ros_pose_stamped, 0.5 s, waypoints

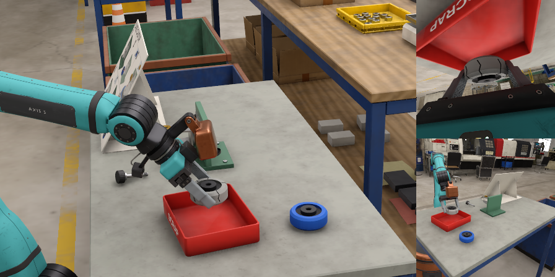R 427 -180 86, 61 -18 -77, 28 96 1, 79. Camera 102 -1444 763, 23 89 -39, 96 -28 -6
pose: {position: {x: 0.4271, y: -0.1796, z: 0.0863}, orientation: {x: 0.135, y: 0.931, z: -0.046, w: 0.337}}
gripper: {position: 0.0793}

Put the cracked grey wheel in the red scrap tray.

pose: {position: {x: 0.4250, y: -0.1800, z: 0.0580}, orientation: {x: 0.135, y: 0.931, z: -0.046, w: 0.337}}
gripper: {position: 0.0695}
